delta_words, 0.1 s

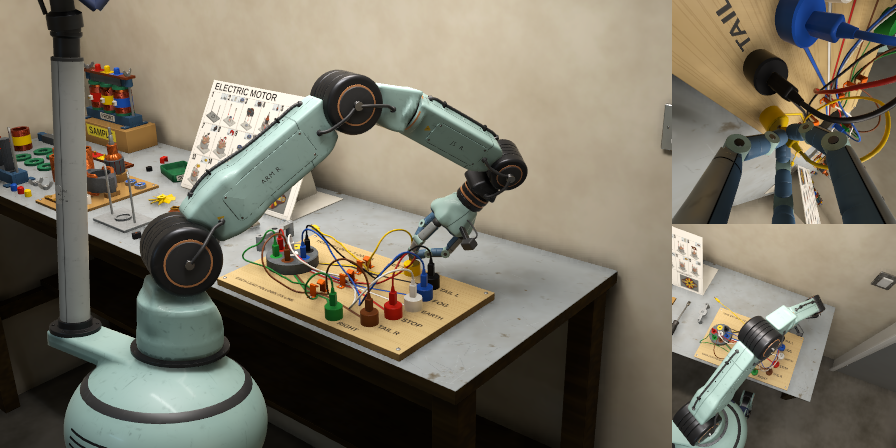R 130 719 1581, -64 75 15, -74 -66 17, 3, tips 0 -4 144, 12 5 146, -11 5 146. Base. Camera 782, -2 38 92, 100 5 0

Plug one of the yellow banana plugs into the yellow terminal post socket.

R down 1 tipaway 0 close 3t500505497i486493492m513493492 B500500500
